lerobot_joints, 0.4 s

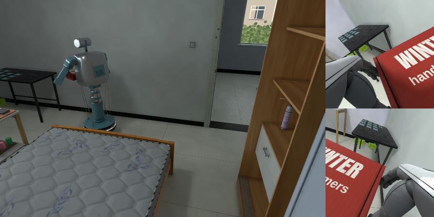R joints 16 20 -18 139 20 -95 42, 418 -135 231, 1 34 -94, 100 -2 0, 77, tips 12 2 125, 19 93 125, 4 95 126. L joints 29 33 -39 140 17 -96 68, 409 116 229, 3 -29 -96, -99 -11 0, 78, tips 12 -1 124, 19 -94 126, 4 -95 125. Torso joints 283. Base. Camera -2346 1658 1118, 52 -73 -44, -81 -59 1
{"right_j1.pos": 16.2, "right_j2.pos": 20.2, "right_j3.pos": -17.9, "right_j4.pos": 138.5, "right_j5.pos": 20.3, "right_j6.pos": -95.3, "right_j7.pos": 42.5, "right_grip.pos": 80, "right_thumb_x.pos": 12.2, "right_thumb_y.pos": 2.1, "right_thumb_z.pos": 124.9, "right_index_x.pos": 19.3, "right_index_y.pos": 93.2, "right_index_z.pos": 125.4, "right_middle_x.pos": 3.9, "right_middle_y.pos": 95.3, "right_middle_z.pos": 125.6, "left_j1.pos": 28.5, "left_j2.pos": 33.2, "left_j3.pos": -39.4, "left_j4.pos": 140.2, "left_j5.pos": 17.4, "left_j6.pos": -95.7, "left_j7.pos": 68.1, "left_grip.pos": 82, "left_thumb_x.pos": 12.3, "left_thumb_y.pos": -1.4, "left_thumb_z.pos": 124.2, "left_index_x.pos": 19.3, "left_index_y.pos": -93.9, "left_index_z.pos": 126.0, "left_middle_x.pos": 4.3, "left_middle_y.pos": -95.4, "left_middle_z.pos": 125.2, "t1.pos": 283.4, "forward.pos": 0.0, "left.pos": 0.0, "turn_left.pos": 0.0}

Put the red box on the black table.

{"right_j1.pos": 16.3, "right_j2.pos": 20.0, "right_j3.pos": -18.1, "right_j4.pos": 138.6, "right_j5.pos": 20.3, "right_j6.pos": -95.4, "right_j7.pos": 42.6, "right_grip.pos": 85, "right_thumb_x.pos": 15.2, "right_thumb_y.pos": -0.6, "right_thumb_z.pos": 124.4, "right_index_x.pos": 21.0, "right_index_y.pos": 94.6, "right_index_z.pos": 125.3, "right_middle_x.pos": 3.9, "right_middle_y.pos": 95.1, "right_middle_z.pos": 125.6, "left_j1.pos": 28.5, "left_j2.pos": 33.2, "left_j3.pos": -39.4, "left_j4.pos": 140.3, "left_j5.pos": 17.6, "left_j6.pos": -95.5, "left_j7.pos": 68.1, "left_grip.pos": 84, "left_thumb_x.pos": 15.0, "left_thumb_y.pos": 0.8, "left_thumb_z.pos": 124.6, "left_index_x.pos": 21.1, "left_index_y.pos": -95.0, "left_index_z.pos": 125.8, "left_middle_x.pos": 4.4, "left_middle_y.pos": -95.5, "left_middle_z.pos": 125.2, "t1.pos": 283.4, "forward.pos": 111.1, "left.pos": 37.6, "turn_left.pos": 0.3}
